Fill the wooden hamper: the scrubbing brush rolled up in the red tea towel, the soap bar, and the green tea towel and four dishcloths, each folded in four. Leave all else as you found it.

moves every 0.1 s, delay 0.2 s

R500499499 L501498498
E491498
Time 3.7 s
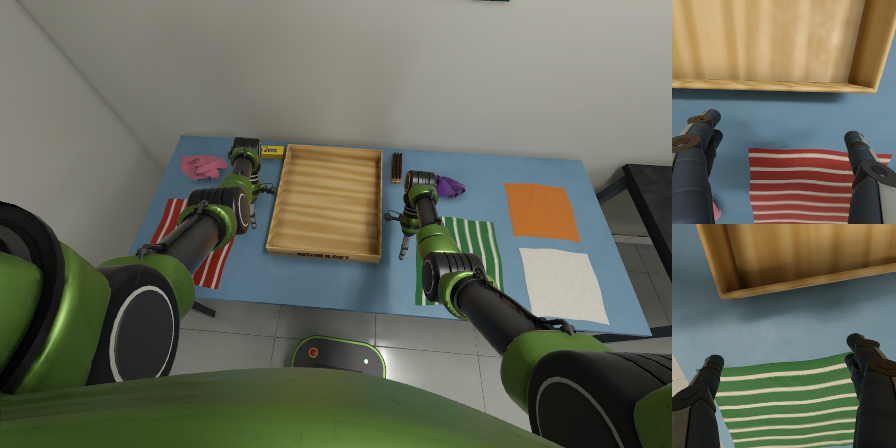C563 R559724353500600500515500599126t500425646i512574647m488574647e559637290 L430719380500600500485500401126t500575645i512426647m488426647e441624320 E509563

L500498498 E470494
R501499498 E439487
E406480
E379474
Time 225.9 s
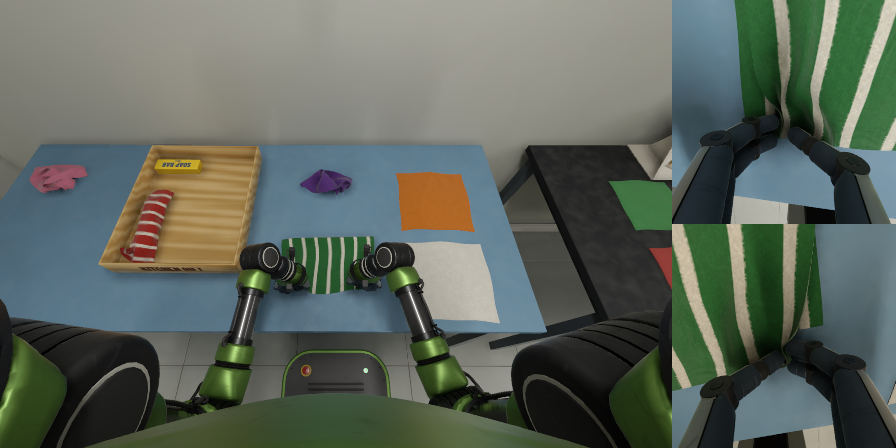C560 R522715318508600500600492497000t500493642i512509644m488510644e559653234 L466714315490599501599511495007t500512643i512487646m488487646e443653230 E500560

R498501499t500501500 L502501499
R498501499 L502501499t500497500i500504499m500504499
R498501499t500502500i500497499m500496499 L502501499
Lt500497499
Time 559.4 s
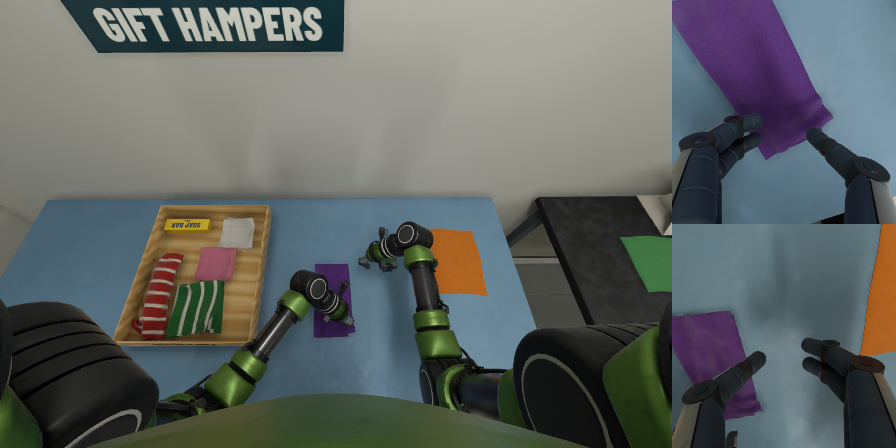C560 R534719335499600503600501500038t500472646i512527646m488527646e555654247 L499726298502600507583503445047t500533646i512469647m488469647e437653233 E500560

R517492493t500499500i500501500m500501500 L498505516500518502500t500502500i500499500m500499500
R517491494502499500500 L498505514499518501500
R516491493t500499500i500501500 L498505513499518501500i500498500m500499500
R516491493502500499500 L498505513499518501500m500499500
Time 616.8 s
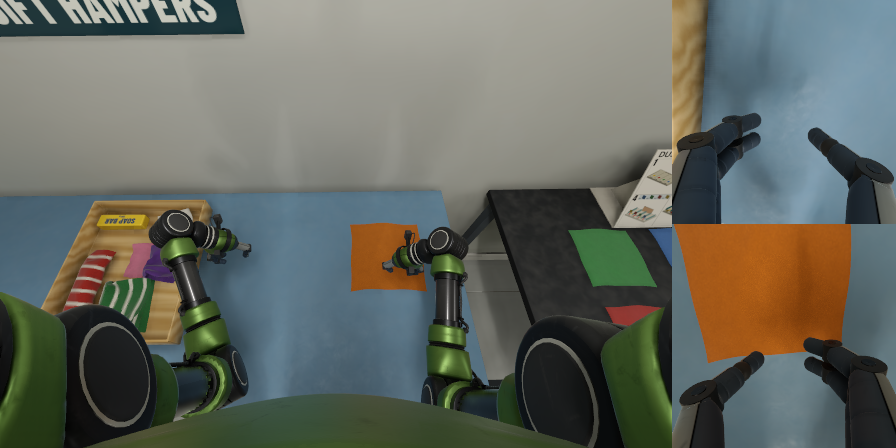C560 R551711329500600509600500500042t500470646i512529646m488529646e553654238 L421697335500600508599499516050t500535645i512468647m488468647e441654250 E500560

hold
hold
hold
L502499499500501500500
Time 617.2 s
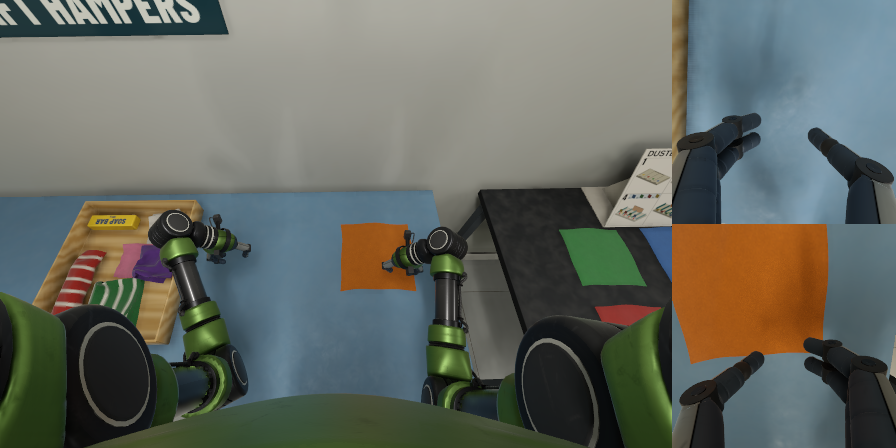C560 R550711329500600509600500500042t500470646i512529646m488529646e553654239 L421698335500600508599499516050t500535645i512468647m488468647e441654251 E500560

hold
hold
hold
hold
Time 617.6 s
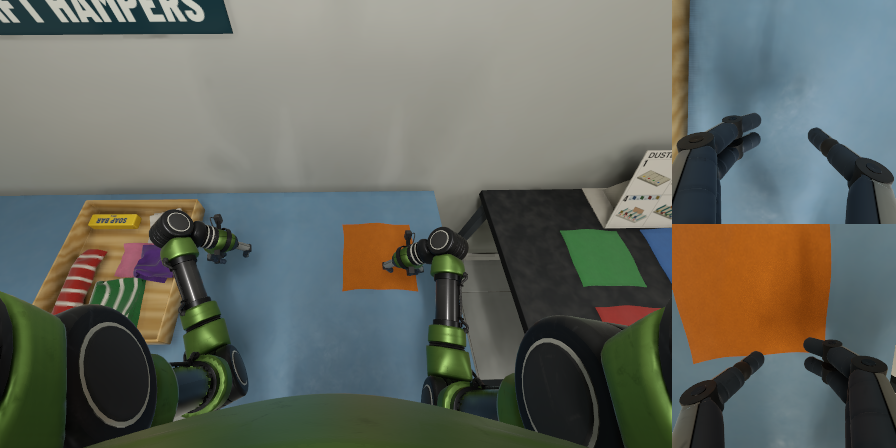C560 R551710329501600509600499500042t500470646i512529646m488529646e555654239 L422698335500600508599499515050t500535645i512468647m488468647e442654251 E500560

hold
R497501510 L506500498
R494503521499500500500t500499500i500501500m500501500 L514500497
R493504528 L521501497
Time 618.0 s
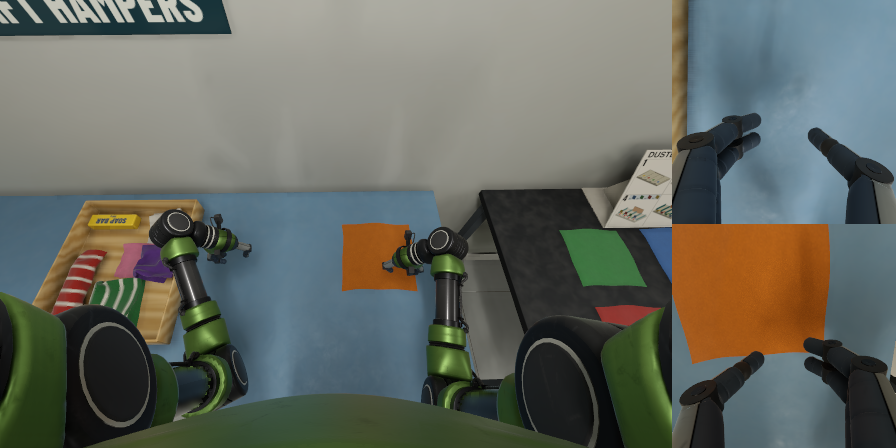C560 R551711329501600509600499500042t500470646i512529646m488529646e555654239 L422698335500600508599499515050t500535645i512468647m488468647e442654251 E500560

R493504530498500500500t500499500 L523502497
R492504530i500501500 L524502497
R491504530499500500500t500499500i500501500m500501500 L525502496
R492504529499500500500 L527502495500501500500
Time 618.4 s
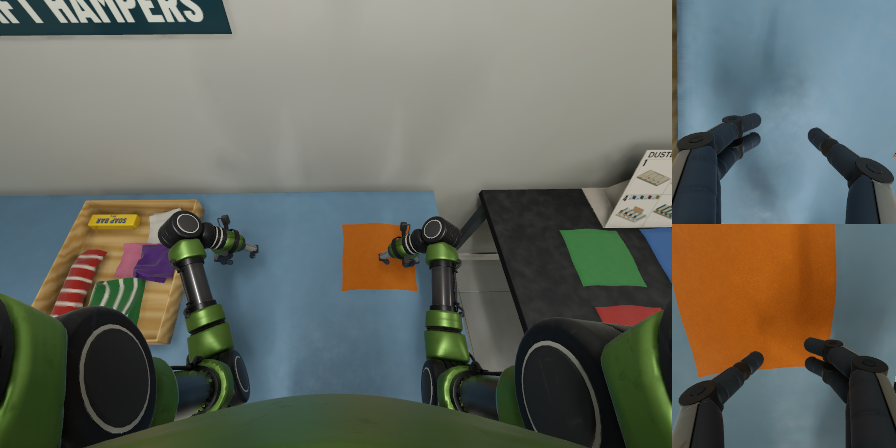C560 R549712338501600507600499500043t500469646i512530646m488530646e556654248 L428698334500600508599499515050t500535645i512468647m488468647e444654248 E500560

R492503529499500500500t500499500i500501500m500501500 L529503496
R492503530499501500500m500501500 L531504496499502500500
R492504530499501500500t500499500i500501500m500501500 L532504496499502500500
R492504530499500500500i500501500m500501500 L534504496499502500500
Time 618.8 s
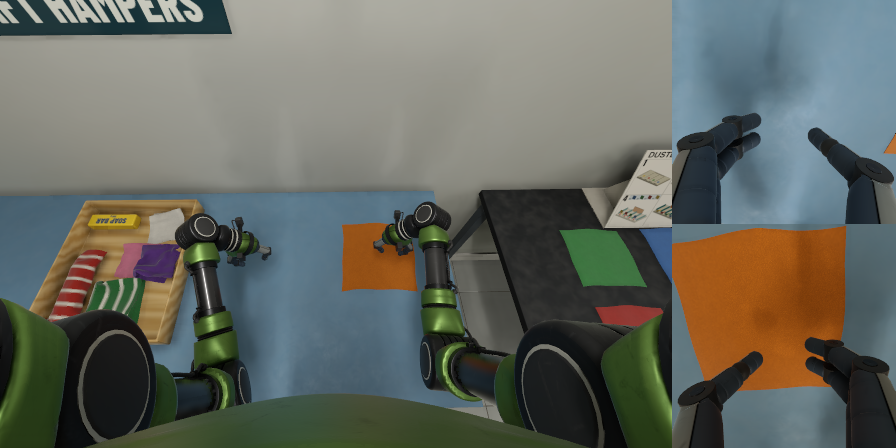C560 R546714349501600505600499500045t500468646i512530646m488530646e557653260 L438699333499600508599499514050t500535645i512468647m488468647e445654244 E500560

R492504530499500500500t500499500i500501500m500501500 L535505496499502500500
R492504529499500500500i500501500 L537505496499502499500
R492504529499500500500t500499500i500501500m500501500 L538506496499502499500
R492504529499500500500t500499500i500501500 L540506496499502500500
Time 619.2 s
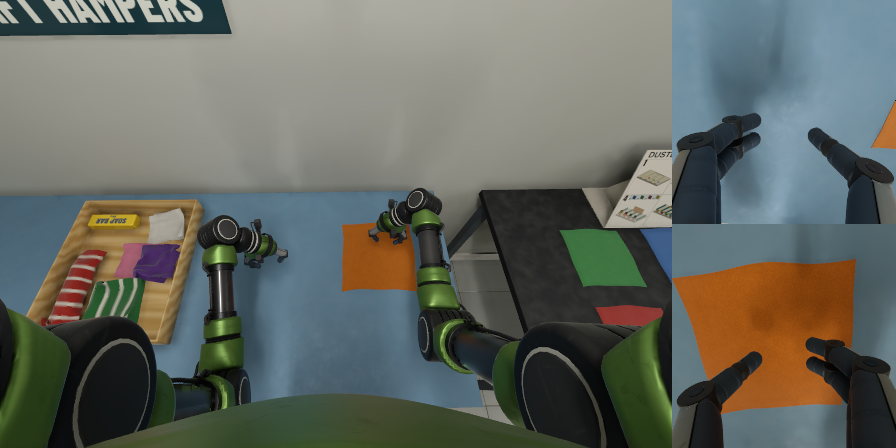C560 R543716360501600503600499500047t500468646i512531646m488531646e557650272 L450701332499600506599500512050t500535645i512468647m488468647e446654241 E500560

R492503530499500500500t500499500i500501500m500501500 L541507496499502500500
R492503530499500500500t500499500i500501500m500501500 L543507496499502500500
R492503528 L544508496500502499500
R495502519 L545508496500502499500
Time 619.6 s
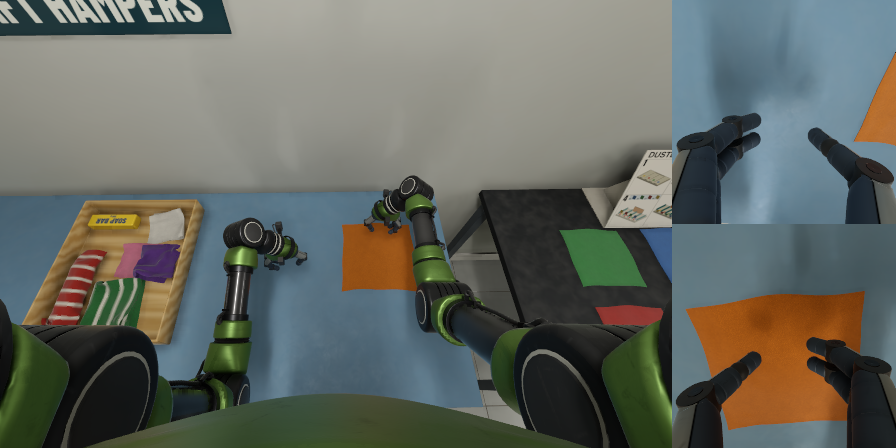C560 R540718371501600501600499500048t500467646i512532646m488532646e556645285 L464704331499600505600501509050t500535645i512468647m488468647e445654240 E500560

R497500508500500500500 L547508495499502499500
L549508495499502500500
L550509495499502500500
L552510495499502499500
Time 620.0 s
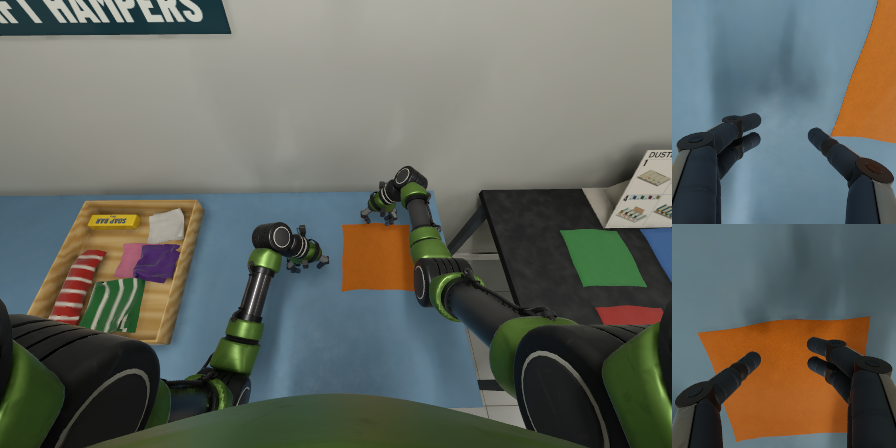C560 R538719378502600500600498500049t500466645i512533646m488533646e555639295 L481707330499600504600501507050t500535645i512468647m488468647e445654242 E500560

L554511496499502499500
L555511496499502499500
L557511496500502500500
L558511495500502500500
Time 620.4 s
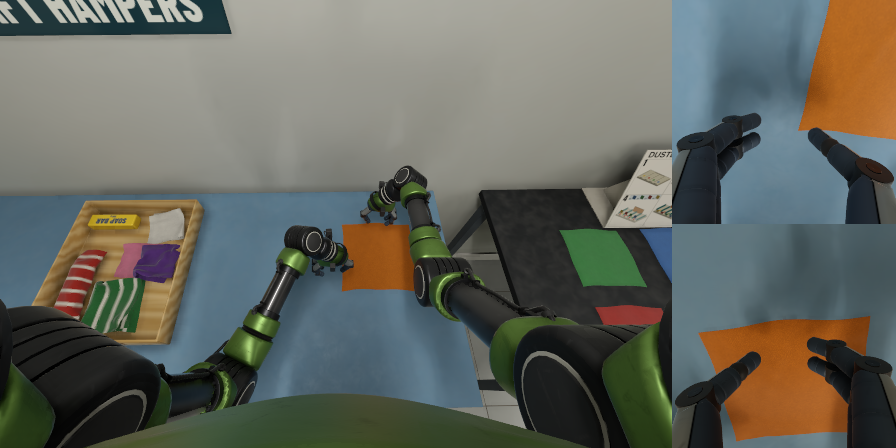C560 R538719379502600500600498500049t500466645i512533646m488533646e555640295 L500711328498600502600502504050t500535645i512468647m488468647e447654248 E500560

L560512495499502499500
L562512495499502499500
L559512496499502499500
L541507496
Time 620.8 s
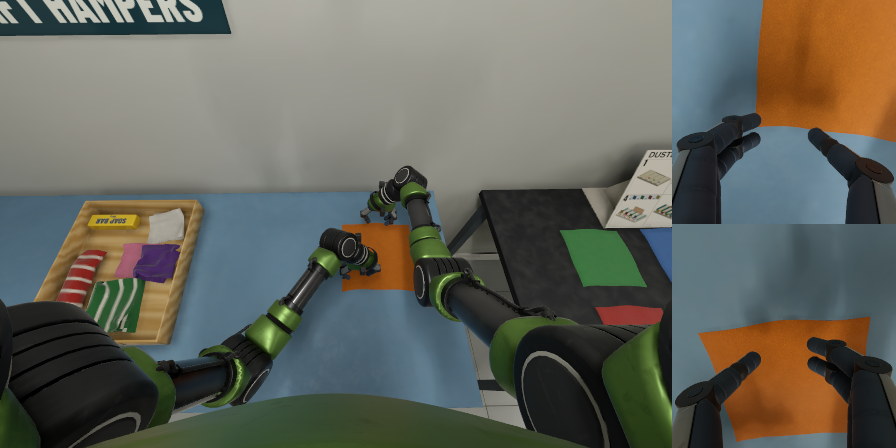C560 R538719379502600500600498500049t500466645i512533646m488533646e555640295 L521715327498600501600502502050t500535645i512468647m488468647e454653256 E500560

L519503498
hold
L499499499
hold
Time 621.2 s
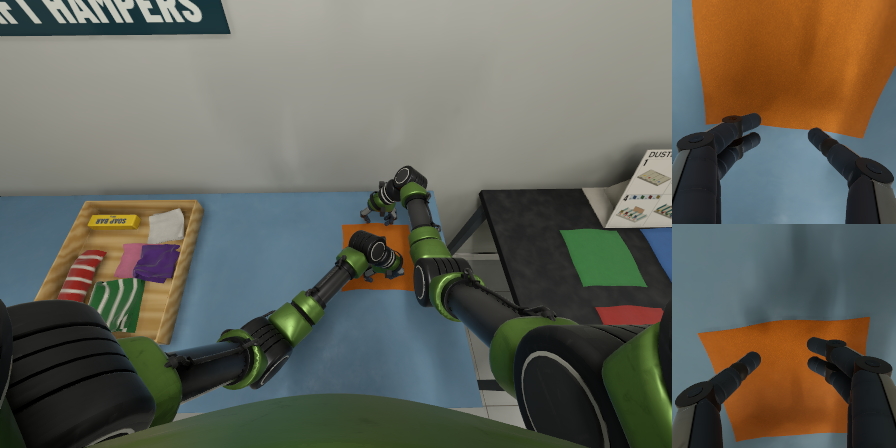C560 R537719378501600500600499500049t500466645i512533646m488533646e554640295 L537719326498600500600502500050t500535645i512468647m488468647e462651263 E500560

hold
hold
R500509499 L500509499
R500518499 L500519499
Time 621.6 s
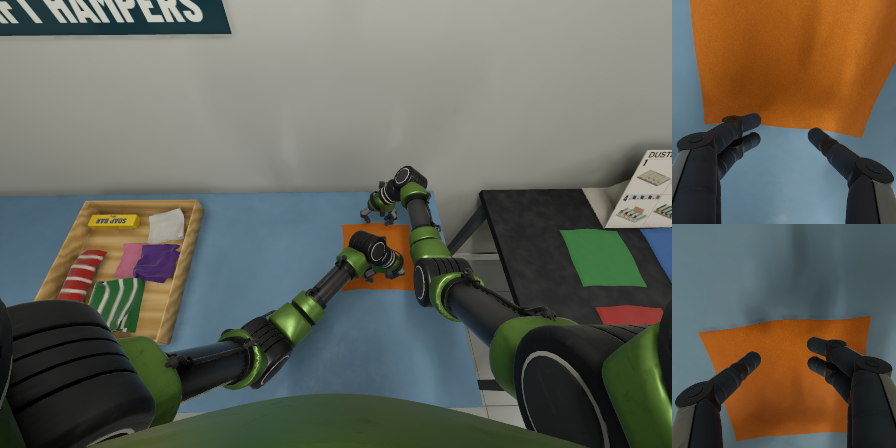C560 R538719378501600500600499500049t500466645i512533646m488533646e555640295 L537719326498600500600502500050t500535645i512468647m488468647e462651263 E500560

R499523499 L500524499
R499522499 L500522499
R499518499 L499518498
R499515498 L499515498
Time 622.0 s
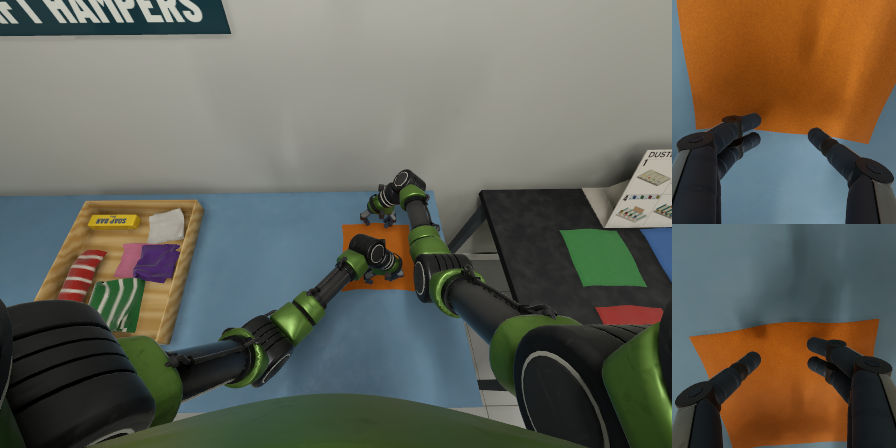C560 R538724378501600500600499500049t500466645i512533646m488533646e555638297 L537724326498600500600502500050t500535645i512468647m488468647e463650264 E500560

R499511499 L499512498
R499508499 L499509499
R499506499 L500506499
R499503499 L500504500
